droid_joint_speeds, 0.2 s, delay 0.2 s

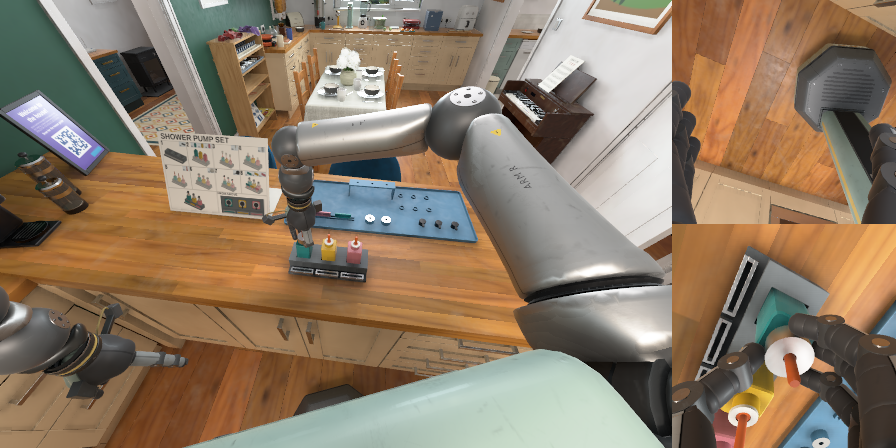R joints 101 11 -108 87 -72 8 153, 560 -11 1061, 7 3 -100, 97 22 8, 34, tips 0 -23 145, 23 13 144, 0 28 148, -23 15 145. L joints 125 85 -134 143 -82 -6 -123, 299 361 1038, 0 0 -100, 0 -100 0, 126, tips 0 76 145, 23 -74 147, 0 -74 147, -23 -74 147. Torso joints 864. Base. Camera 132 -15 1588, 65 -15 -75, -22 -98 0

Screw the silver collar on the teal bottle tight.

[0.00, 0.00, 0.00, 0.00, 0.00, 0.00, 0.00, 0.59, 0.000, -0.009, 0.000, 0.000, 0.031, 0.004, 0.000, 0.000, 0.000, 0.000, 0.020, 0.001, 0.00, 0.00, 0.00, 0.00, 0.00, 0.00, 0.00, 0.00, 0.000, 0.000, 0.000, 0.000, 0.000, 0.000, 0.000, 0.000, 0.000, 0.000, 0.000, 0.000, 0.000, 0.000, 0.000, 0.00]
